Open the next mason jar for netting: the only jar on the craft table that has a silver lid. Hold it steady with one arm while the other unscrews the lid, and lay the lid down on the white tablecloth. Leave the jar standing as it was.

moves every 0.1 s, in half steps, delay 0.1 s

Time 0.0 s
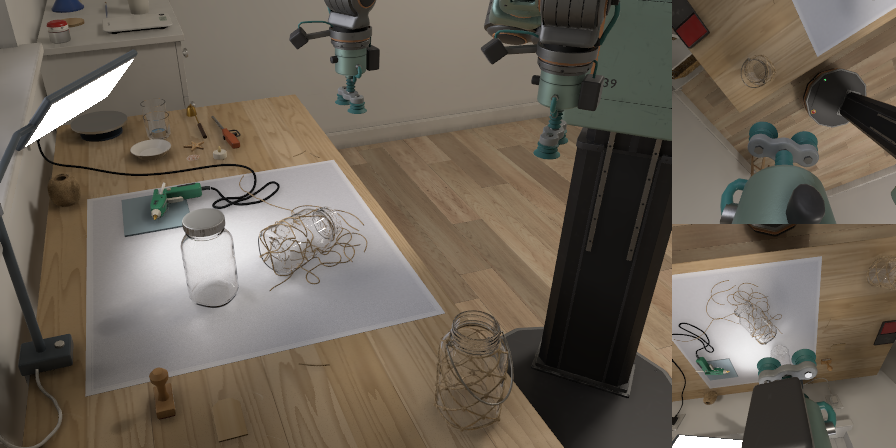C532 R506608516499600498545499411040e568533490 L572594444500600500546500589040e641523466

hold
R500500500500514500500e503488507
R498502501499536503500e508468520
R491504499494560507500e510458526
R483506496488578513500
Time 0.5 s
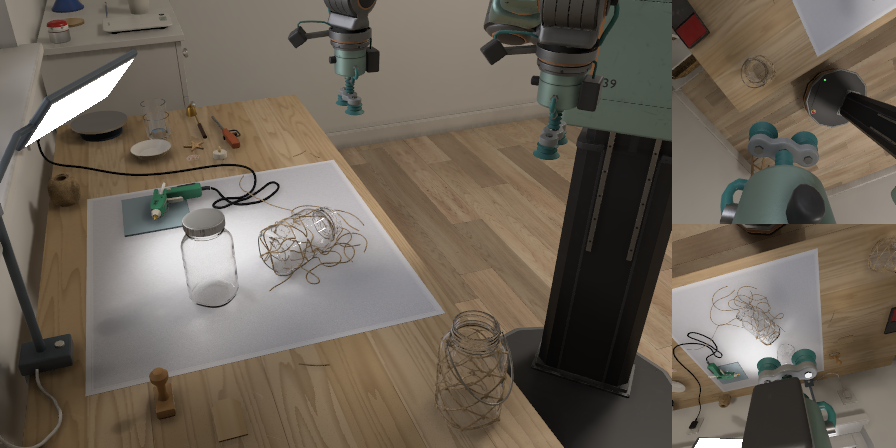C532 R505608516496600497521497402040e569528493 L572594444500600500546500589040e641523466

R472512494483586517500
R464518491478590520500
R454522488471590520500
R447526487466588518500e484520491
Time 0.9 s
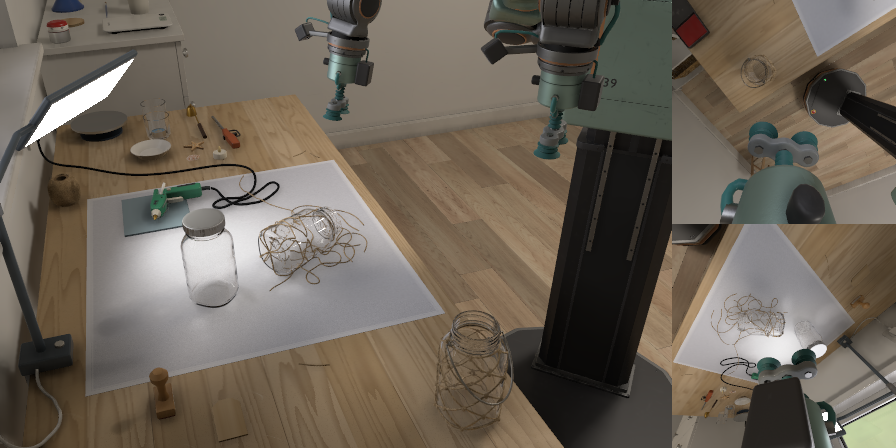C532 R497612514477597489458480412040e569528493 L572594443500600500546499589040e641523466

R439530488462590513500e470526490
R432532486461590509500e461526494
R425538485460592501500e451526496
R420542483458594493500e439528505
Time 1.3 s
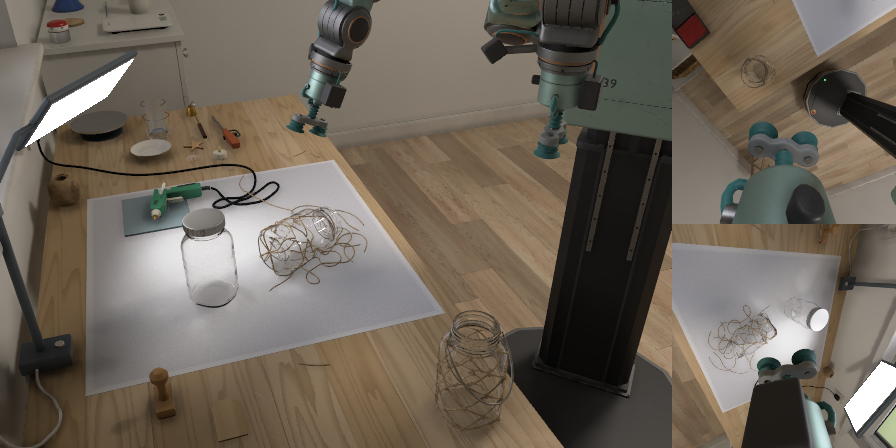C532 R483619511462591483416458467040e560533492 L572594444500600500546500589040e641523466

R419542481461594483500e432526512
R420544483464592476500
R422544484471592471500
R427544484478592466500
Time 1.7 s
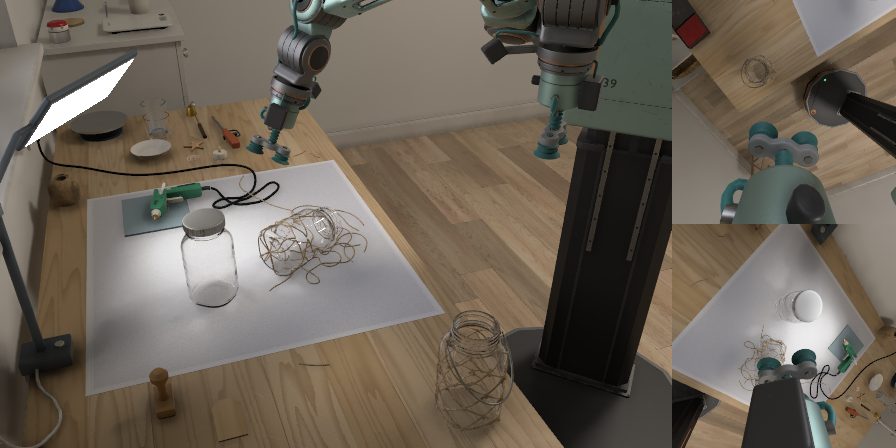C532 R466629507466593485412474539040e544538497 L572594444500600500546500589040e641523465

R434540486483590464500
R443540486489588461500
R451538490494588464500
R458536491500586468500
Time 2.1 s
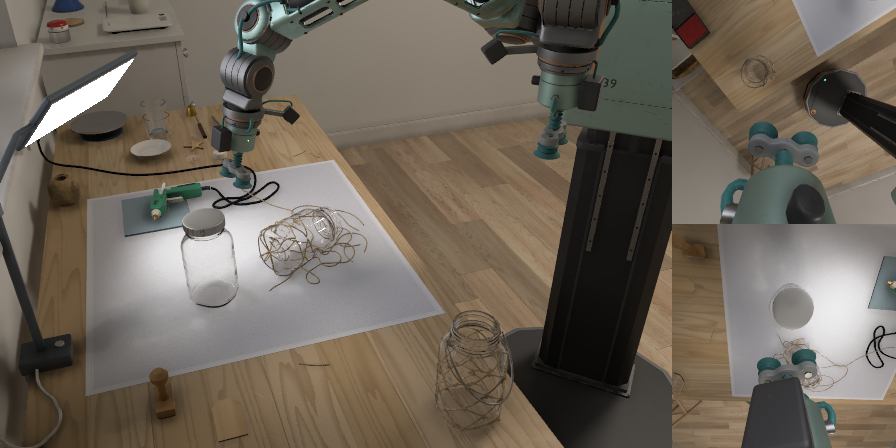C532 R453638504486599494453499588040e524543509 L571594444500600500546500589040e641523465

R467536492503568475500
R473538492505542481500
R483528494504522490500
hold
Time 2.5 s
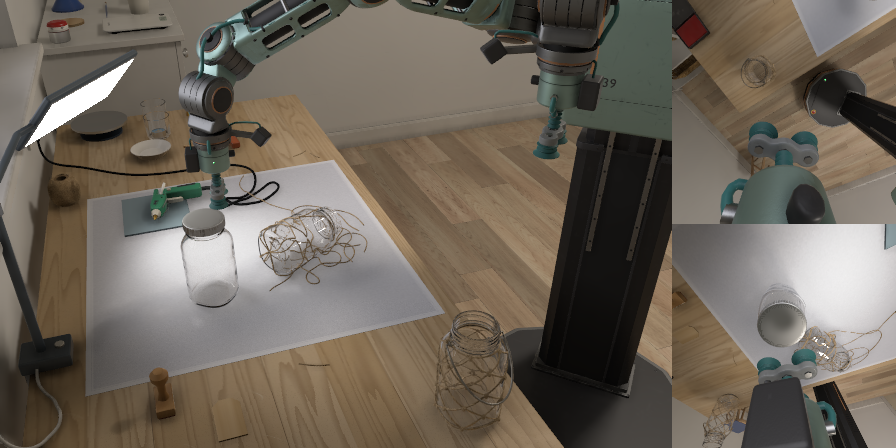C532 R446645502500600500488500599040e512553519 L571594444500600500546500589040e641523466

hold
hold
hold
hold
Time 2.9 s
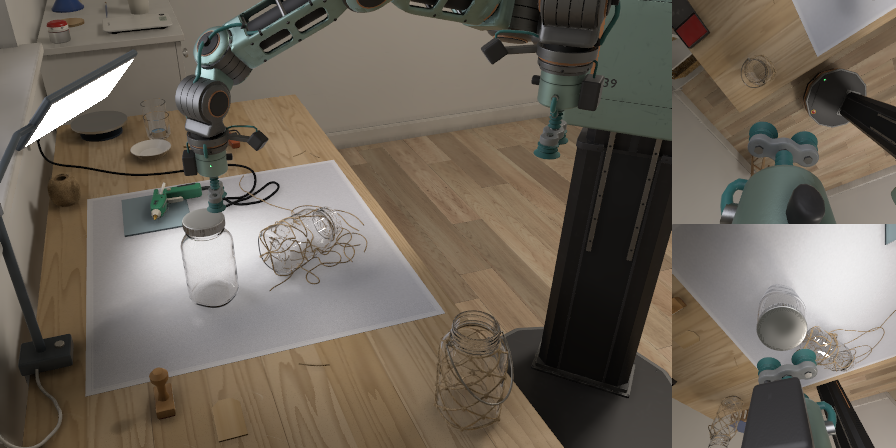C532 R447645502500600500489500599040e512553519 L572594444500600500546500589040e641523466

R482508499499500498460
R469514497
R466526501500500500500
R472534500
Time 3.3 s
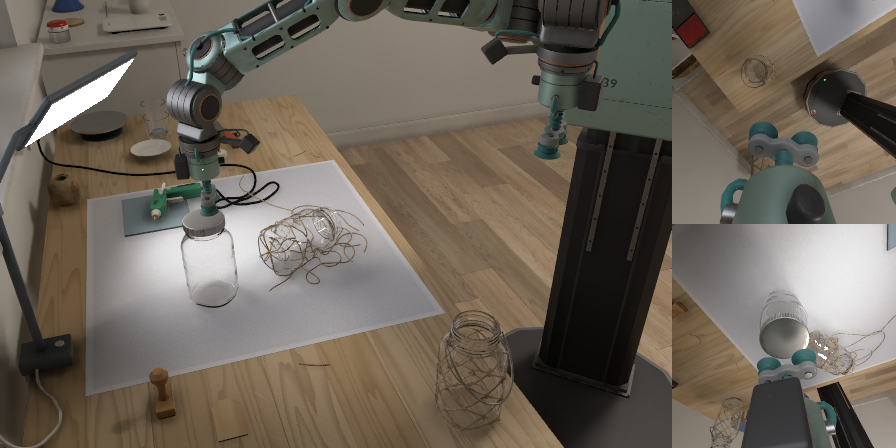C532 R441648502500600500489500599000e508560523 L571594444500600500546500589040e641523466

R487534499
R497528499
R502516499
R502504499
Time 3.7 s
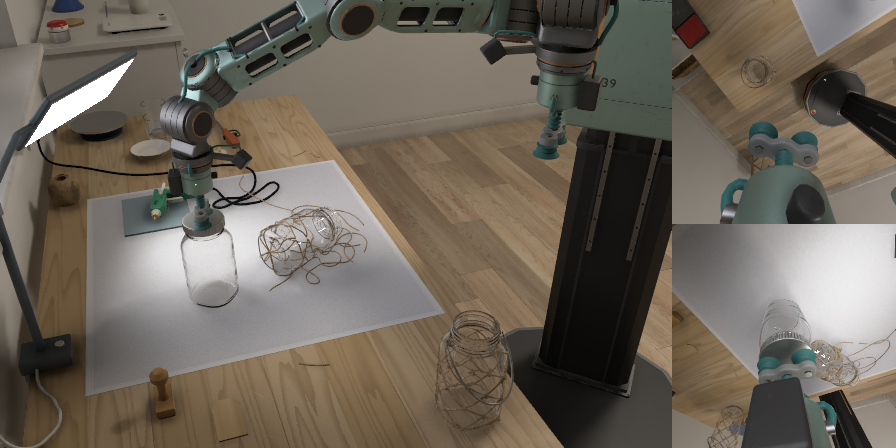C532 R440654502500600500489500599000e506566524 L572594444500600500546500589040e641523466

R500492500
R498478501
R500462500
R502452499
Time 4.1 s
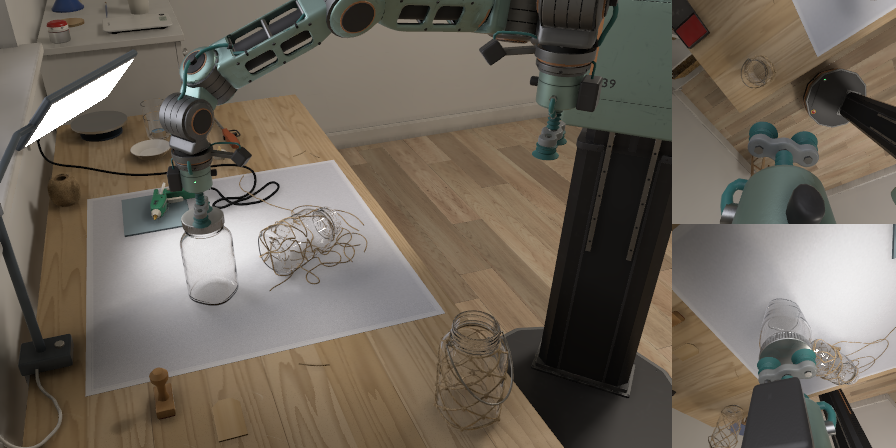C532 R439650502500600500489500599000e507563524 L571594443500600501546499589040e641523466

R504462500
R502484499
hold
hold
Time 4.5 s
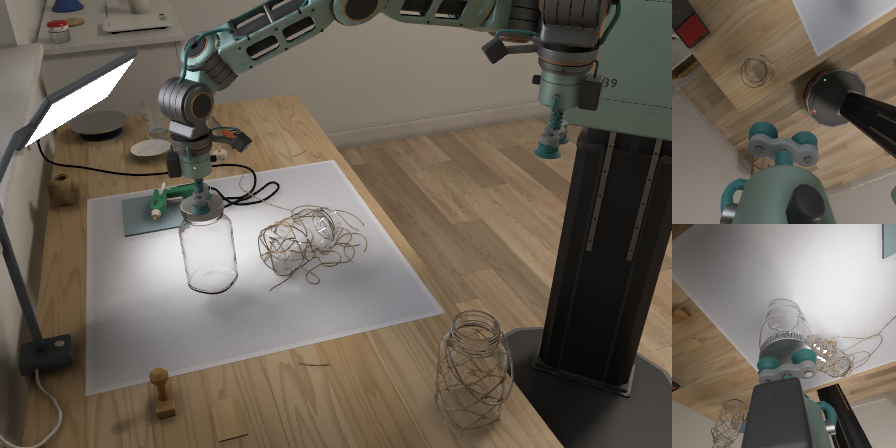C532 R440646502500600500489500599000e507560524 L572594444500600500546500589040e641523466

hold
hold
R520488492500496500500 L502504506508494503500
R538486482500492500500 L498514512516486507500
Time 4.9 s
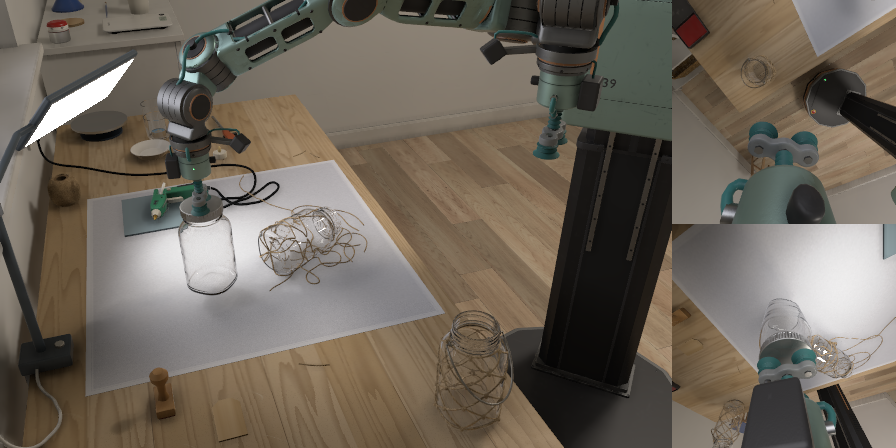C532 R441646502500600500488500599000e508559523 L571595444499600503545498589040e641523464

R560486473500488500500 L496530521523480510500
R579488466500484500500e555456439 L493546531529476514500
R592488465500478500500e566458433 L490560541535470518500
R595490468499472498500e571464435 L487570548540466518500
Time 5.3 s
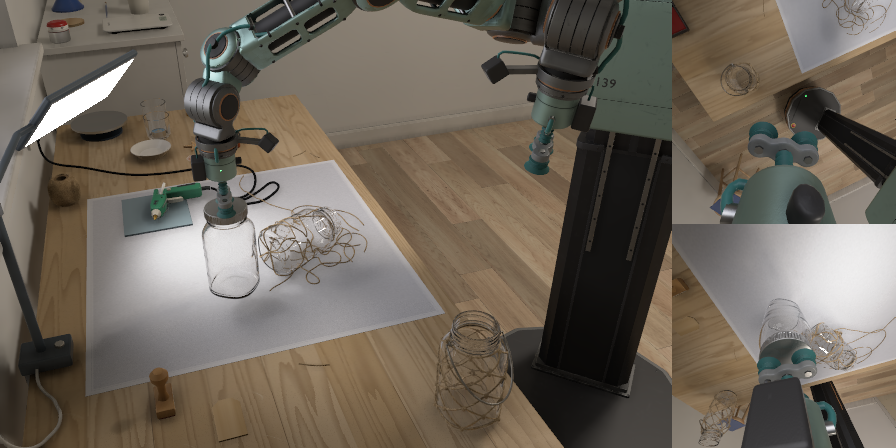C532 R456644495499600500475500597000e520549511 L569604451488597522529482594040e647533449

R596492472499466498500e573468440 L484574552542464520500
R595494475500462500500e575472444 L482576551544462519500
R599496477502456499500 L479580549545462521500
R598496480502448499500 L479580545543464521500
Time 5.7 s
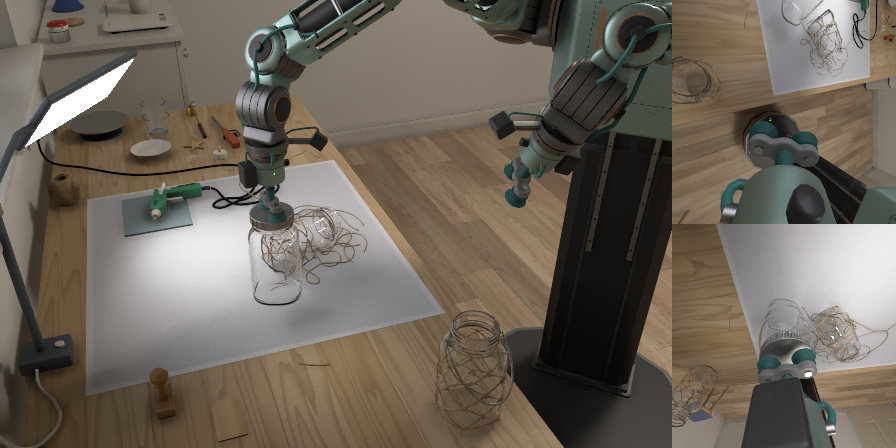C532 R477644489499600500448500586000e537544498 L565621462466583544507456589040e655557431

R602496485499440498500 L481580544543462521500
R600496490499434498500 L480578542543462521500
R596496498502424499500 L479578543544462519500
R590498505502418499500 L476578542544464519500
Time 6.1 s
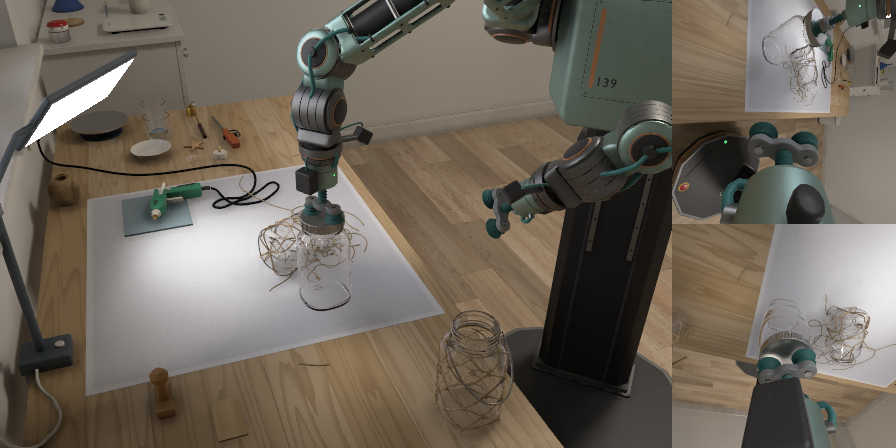C532 R499644487499600500413499549000e556542488 L560638471441560554493430571040e663588425

R584502511499414498500e560484489 L474580538543462521500
R572504518499414498500e534462510 L474578536543462521500
R559506524502416499500e512452525 L473578535543462521500
R547510526502422499500e494458528 L469578534542462520500
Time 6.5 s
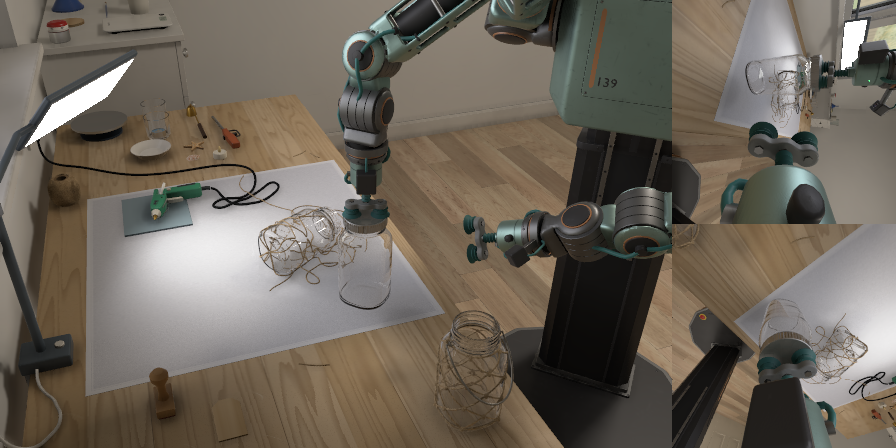C532 R515646490499600500401499487000e566536489 L554655479420533550489410541040e669619432

R529522518499448498500e484486515 L464578534542462520500
R513532510499474498500e477506503 L459576532542462520460
R503528503502490499500e482512499 L450568531538464519500
R500516500e488510498 L443560529533468517500
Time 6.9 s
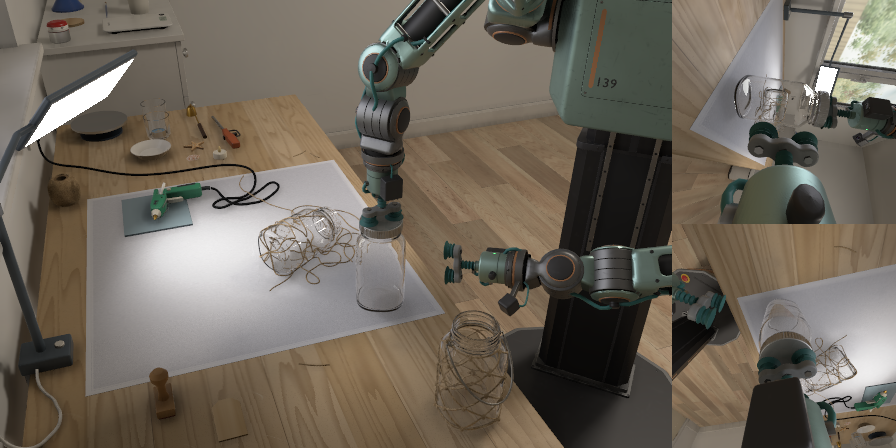C532 R519652493500600500408500462000e562535490 L545671485406508533495401510040e668645452

R501512502e492512497 L441536526522480511500
R503514501e492510497 L442514523509490505500
R503510501e495506498 L452502515
L465502510
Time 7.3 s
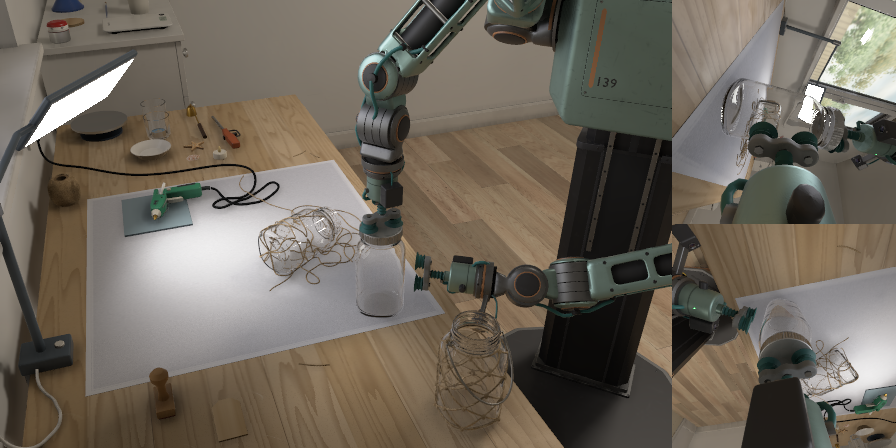C532 R519654493499600500408499461000e561536490 L533676490403500524500400500000e657650466

L474502506
L481500506
L483500505
L479500506
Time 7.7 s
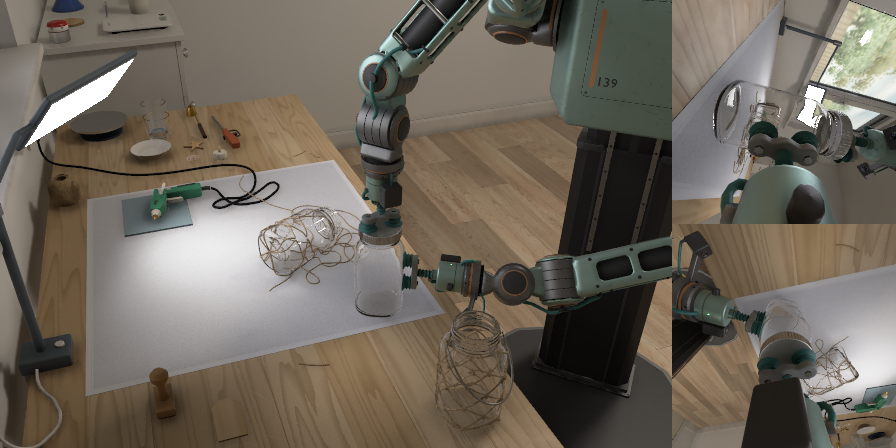C532 R518654493499600500407499463000e561536490 L530676490403499523501400500000e653649469

L481500506
hold
hold
hold
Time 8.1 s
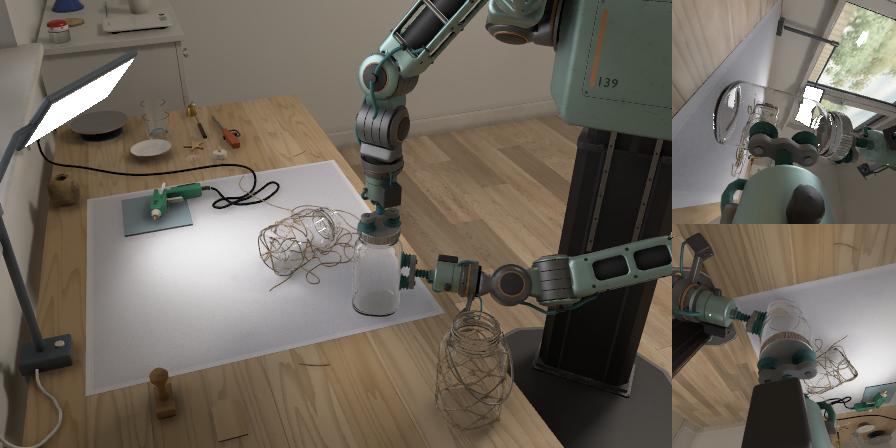C532 R518654493498600500407498463000e561536490 L529676490403498522502400500000e653649470

R508524499 L494500502
R508536499500494496500 L501500502
R506536498501486497500
R504530499501474497500
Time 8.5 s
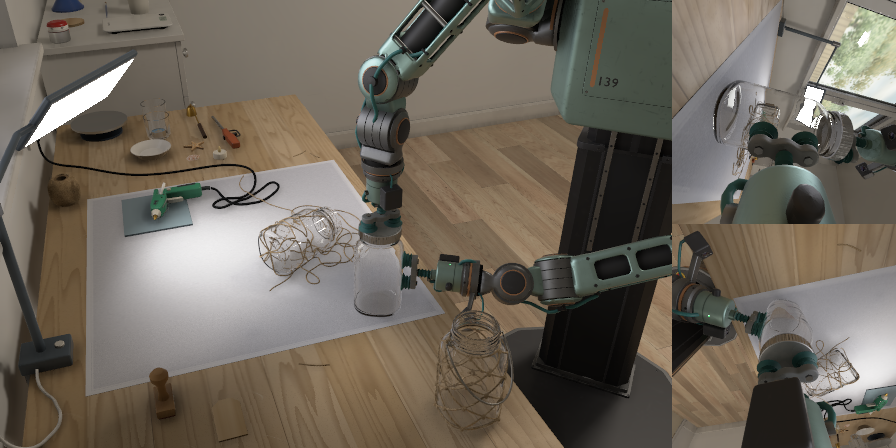C532 R519655493499600500409499460000e560538489 L530676490402499522501400500000e653650469

R503528501501460497500
R501526504499448498500
R500526506501436497500
R499526507501426497500e501512493
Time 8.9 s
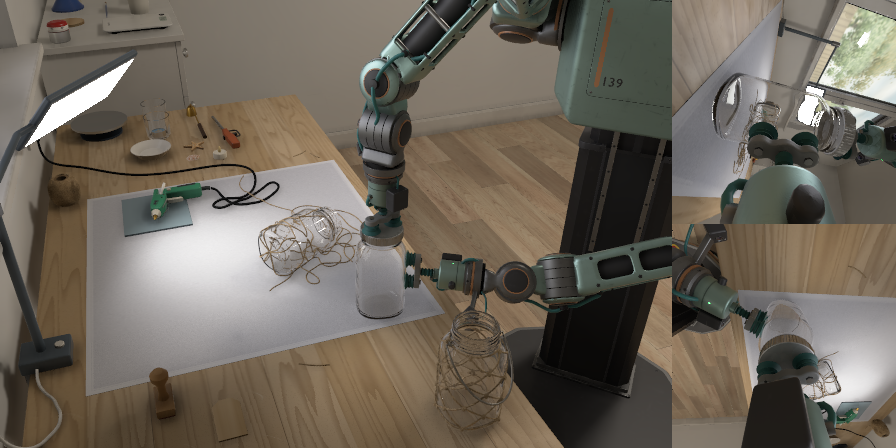C532 R519656492500600499427499431000e560540488 L530676491403499523501400500000e653649469

R500524506502420499500e500512494
R504520500500416500500e503520490 L500500494
R504512500500406500500e495508498
R501504502500400500500e499498503
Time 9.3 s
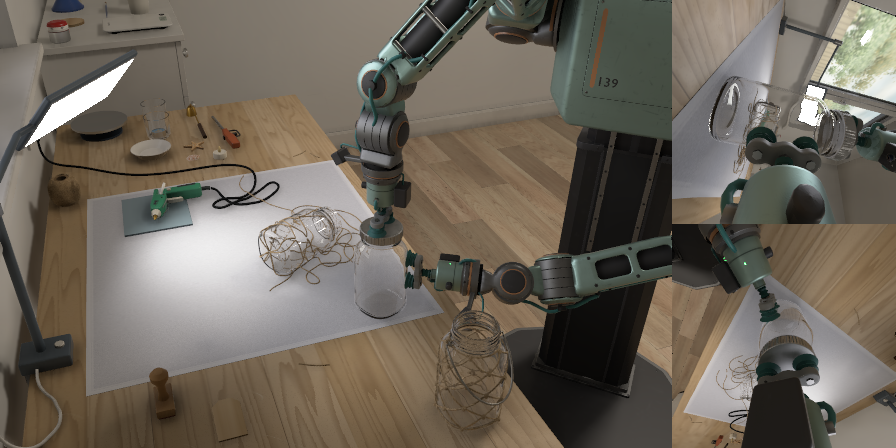C532 R519656493500600500481500402000e561539488 L530676490403500524500400500000e653649468

R500494504500398500500 L492500501
R502488506502400499500
R504488500502438499500
hold
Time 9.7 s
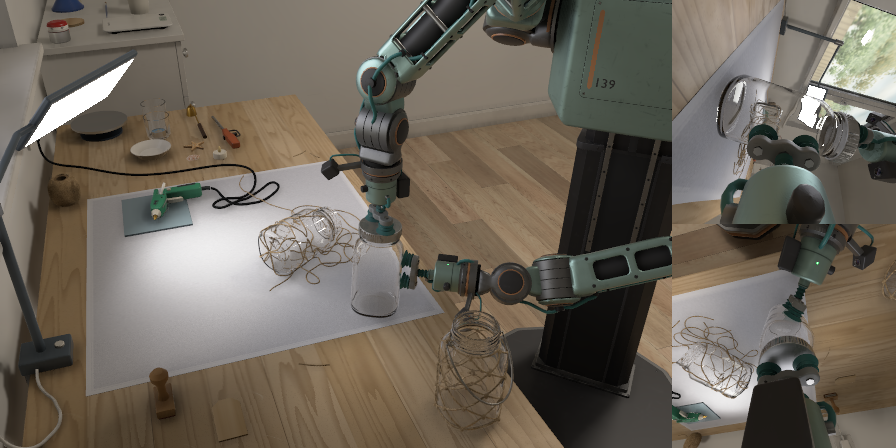C532 R519655493499600499543500410000e563539488 L529676490403500524500400500000e653649468

hold
hold
R499494503502496499530
R501488502
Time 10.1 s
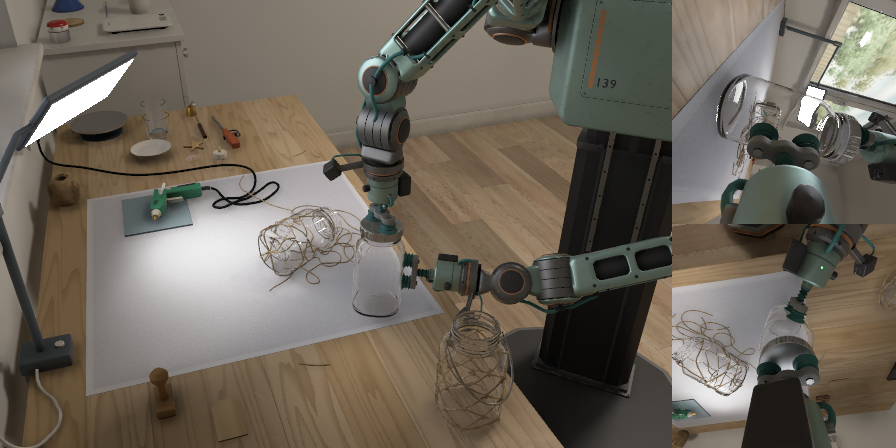C532 R519655493500600499543500410000e563539488 L529676491403500522500400500000e653650469

R501478502
R501472502502504499500
R499478498500542500500e488466524
R500486494499580498500e475462529
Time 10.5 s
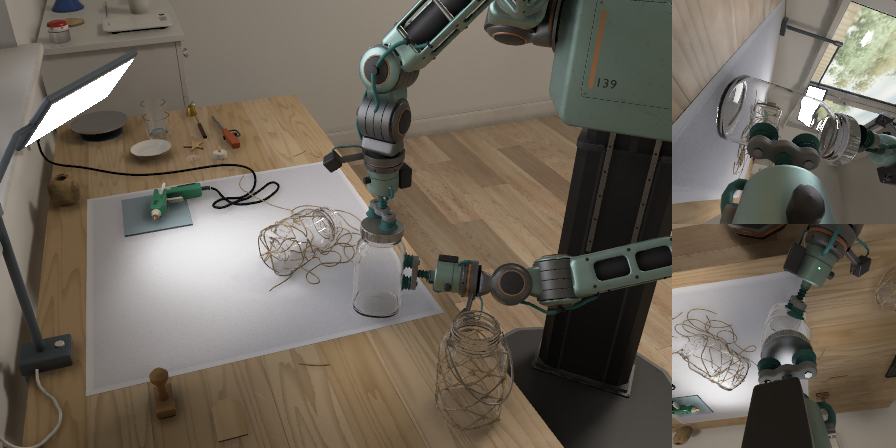C532 R519650493499600500531500405040e564534490 L529676490403500523500400500000e653649469

R500494496499596498500e479474523
R500500500502600499500
R500500500502602499500
R500500500500602500500
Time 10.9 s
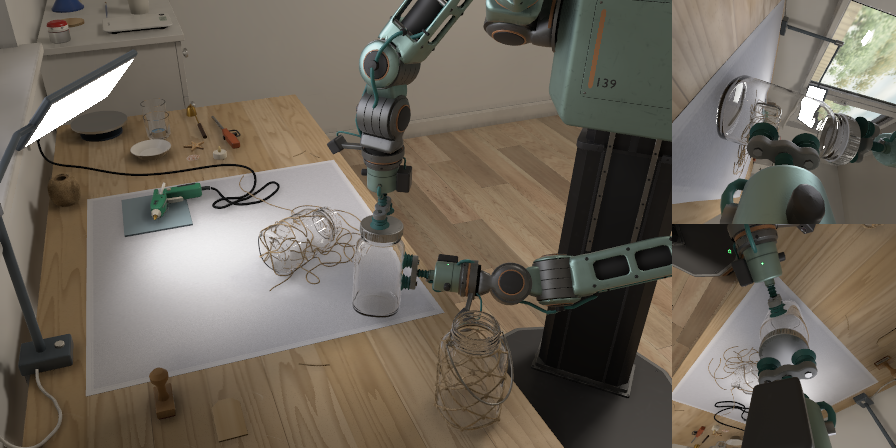C532 R519649492500600500458500409040e559530495 L529676490403500523500400500000e653649469

R500500500500602500500
R501500502500602500500
R501500502500600500500
R500500500500594500500
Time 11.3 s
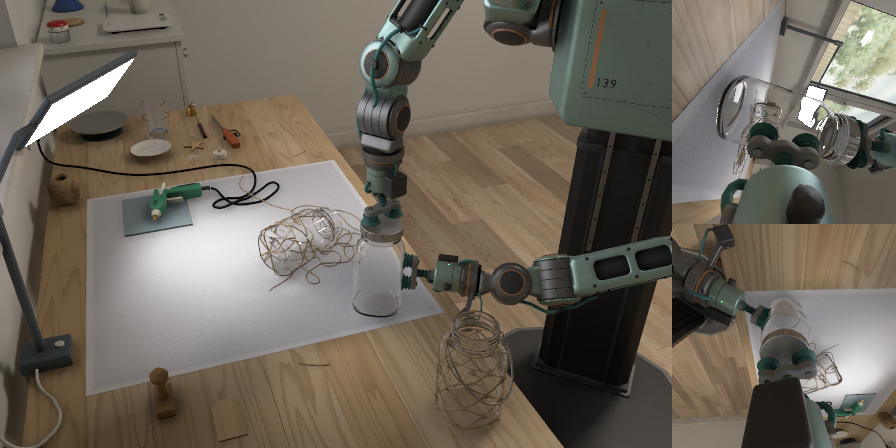C532 R519649492500600500407500463040e556527498 L529676490403500523500400500000e653649469

R500500500500560500500
hold
hold
hold
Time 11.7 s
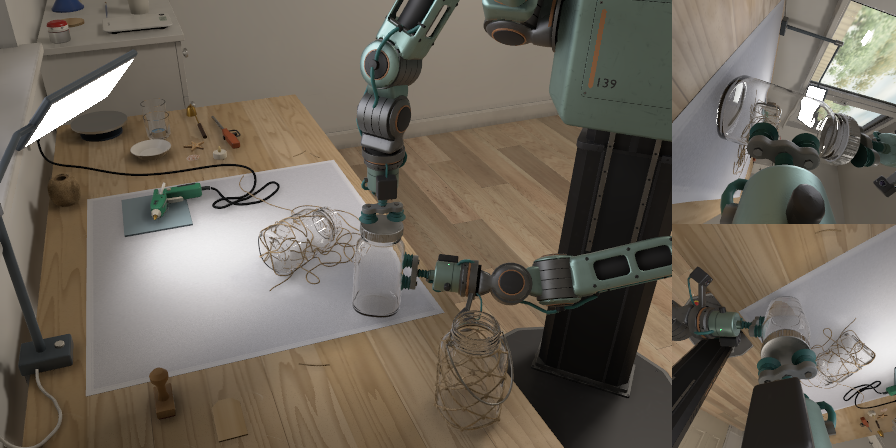C532 R519649492500600500401500489040e554526500 L529676490403500523500400500000e653649469

R501508502 L500500504504502499500
R501518502 L501502508510502498500
R500526500
R500528500500500500460
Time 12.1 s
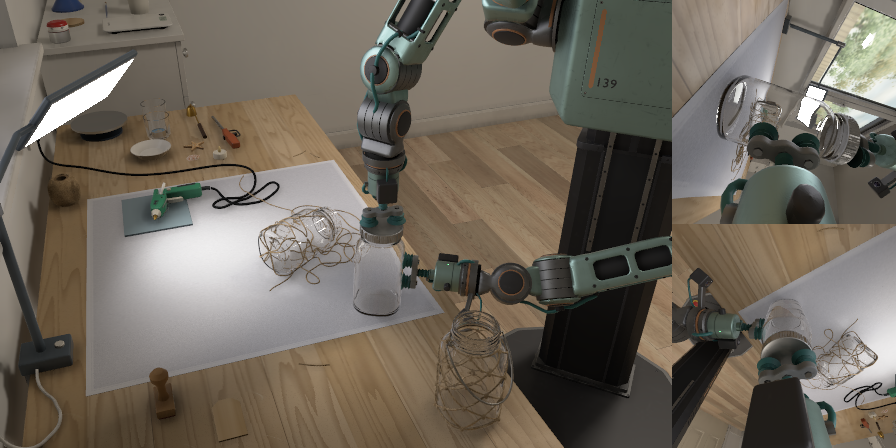C532 R519653492500600500401500489040e553529498 L529677492403500524499400495000e653650469

R501530502 L500498500
R500530500
R501532502
R503536501
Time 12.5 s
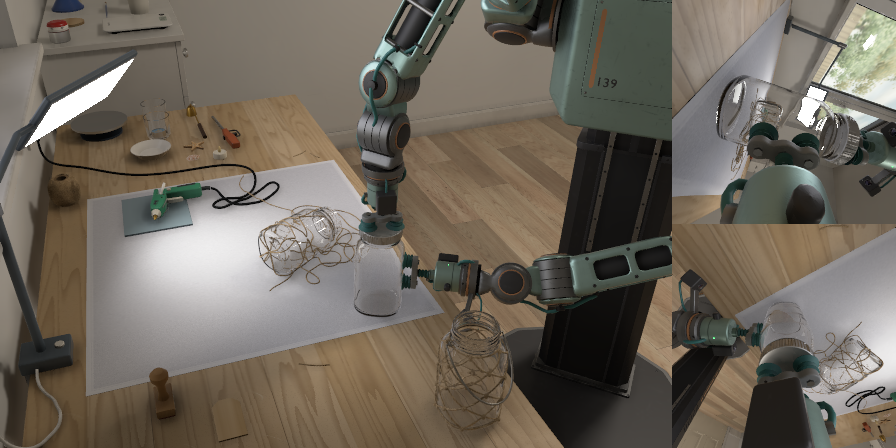C532 R519656492499600500401499489000e551532496 L530677492403501524498400495000e653649469

R501538502
hold
hold
hold
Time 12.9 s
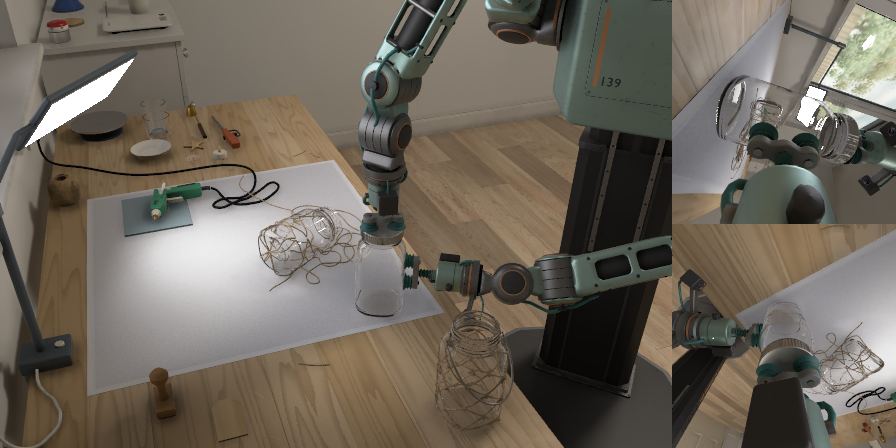C532 R520657492499600500401499488000e550533497 L530677491403500524498400494000e652650470

R497540503502494499500
R497544503502484499500
R497544503500470500500
R491508499500500500500 L491508499500500500500
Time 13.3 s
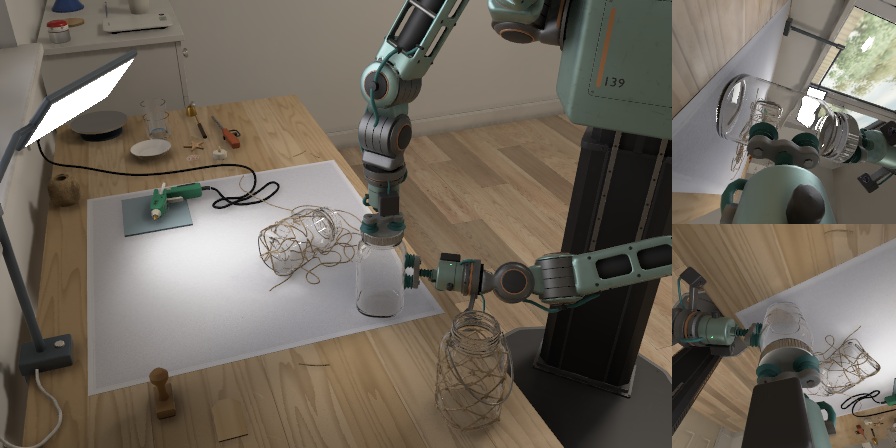C532 R519657491499600499402499479000e549534496 L531677492402501522498400495000e652650471

L490508497
hold
R497508503499500498500
hold
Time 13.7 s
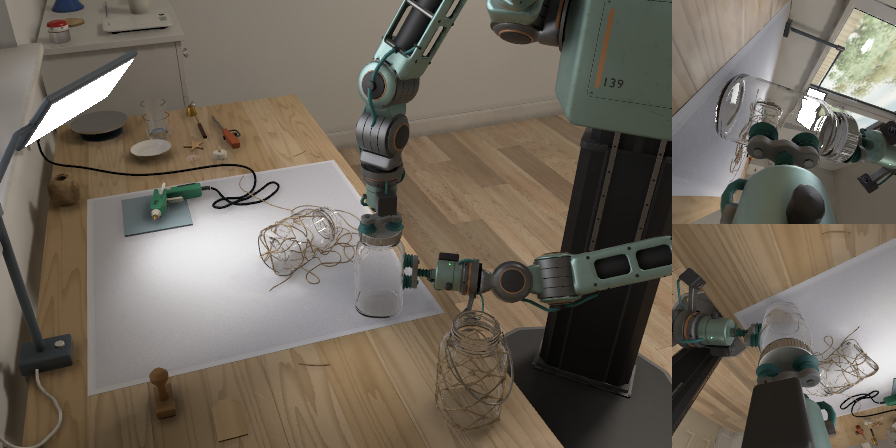C532 R518656492500600499401500484000e549533497 L530677492402501522498400495000e652650471

L499508498500502500500
R502514499
R503524501502500499500
R503532501
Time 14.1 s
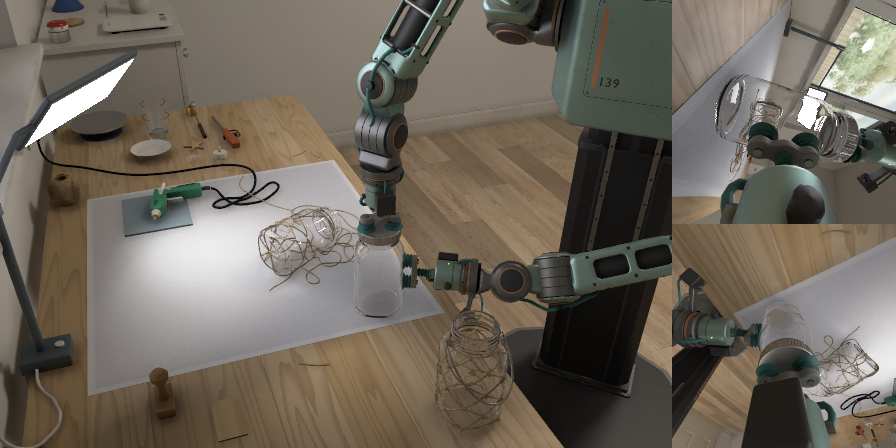C532 R518657492500600499401500484000e550533497 L529677492403501522498400494000e653650470

R503540501
R501542502502492499500
R497542503502480499500
R493542505501466497500 L491508499
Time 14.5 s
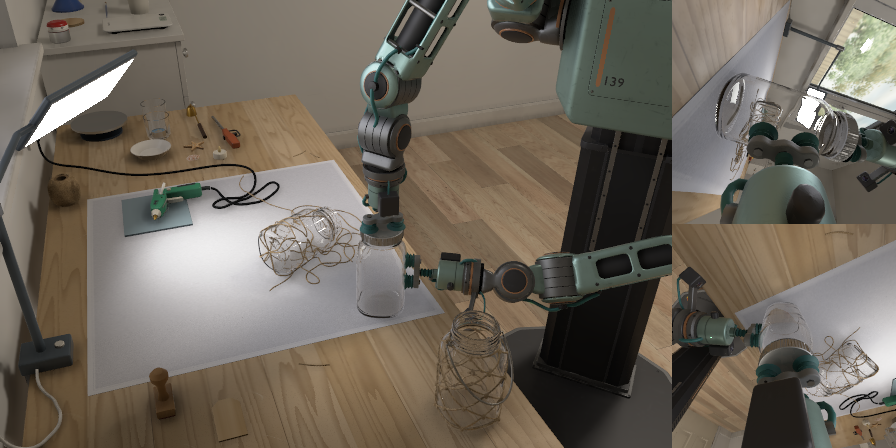C532 R520657491499600500402499479000e549534496 L531677492402501521498400494000e652650472

R492542507501454497500
R493542509502440499500
R491542510502428499500
R489510500499500498500 L490510502499500498500
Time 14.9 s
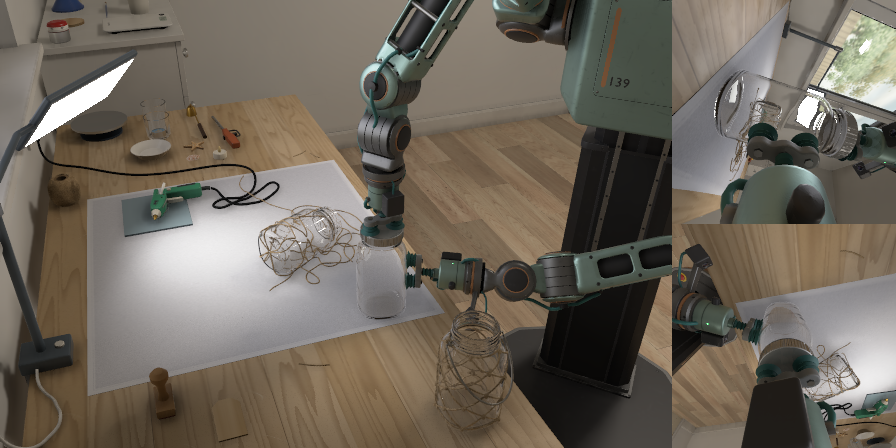C532 R518657492500600499408500460000e549535496 L530677492402501522498400495000e652650472

R501510493502502499500
R507500491503500501500 L506500493
R509500490502500499500 L505500491503500501500
hold
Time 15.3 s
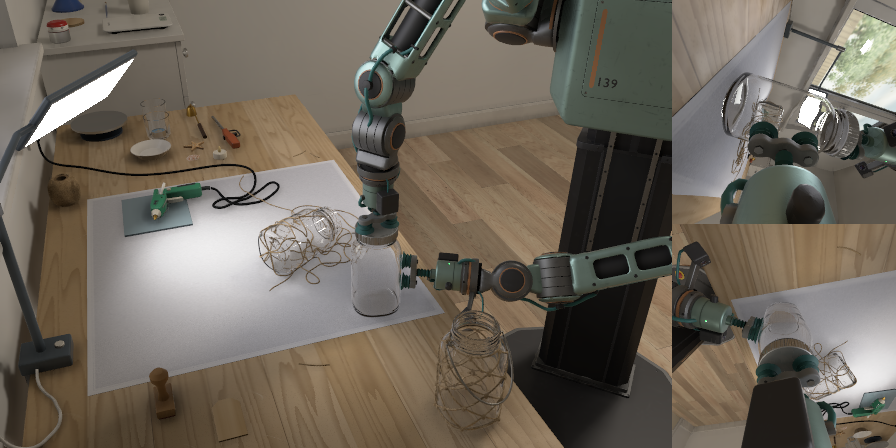C532 R517656491500600501408500460000e552534496 L530678492402501521498400494000e654651470

R497502503
hold
hold
hold
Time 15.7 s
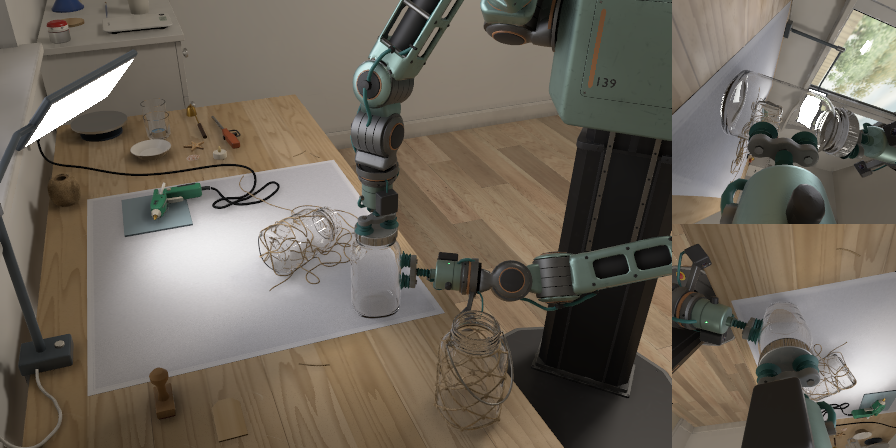C532 R517656491500600500408500460000e551533496 L530678492402501521498400494000e654651471

hold
hold
R500498500499520498500 L509498496494504502540
R500494500499542498500 L519496493489506504500
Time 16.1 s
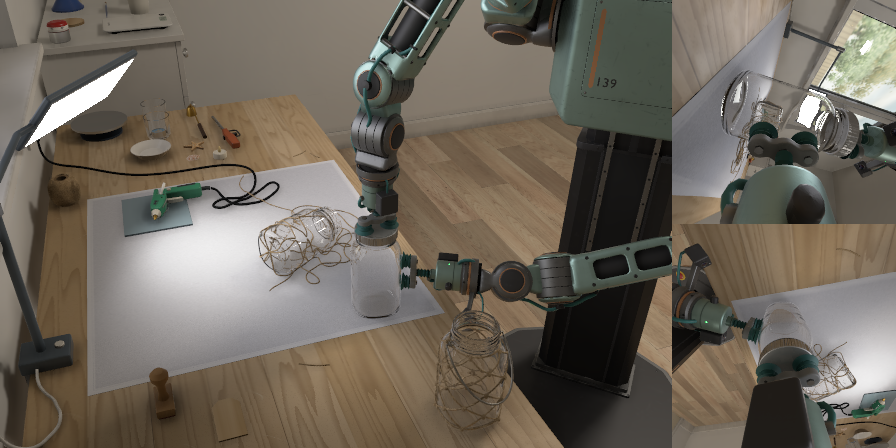C532 R517656491500600500406500466000e551533496 L531677492402501522499400496000e655651470

R503494501499570498500 L517494493
R503494503500594500500 L511494496496502501500
R505494507500606500500
R505494507500610500500 L500498500
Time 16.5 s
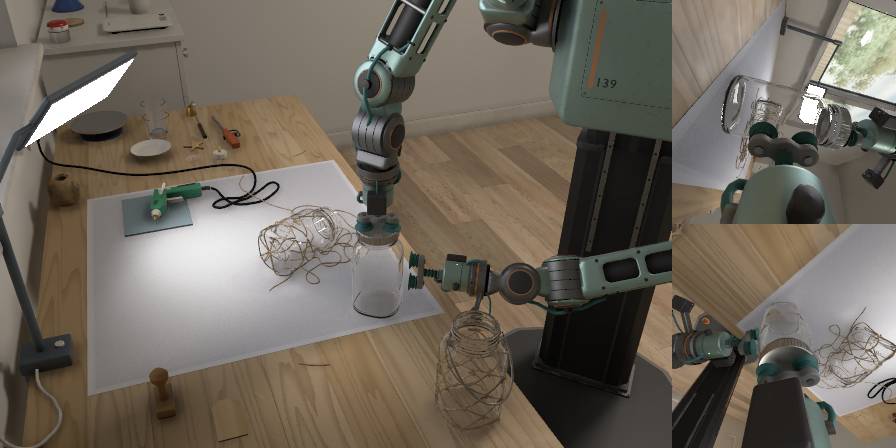C532 R518656492500600499404500529000e547531500 L533676491403500524500400500040e657650467

R504496505500610500500 L500500500
R503496503500608500500
R504498505498606501500
R506500504498596501500 L500500500
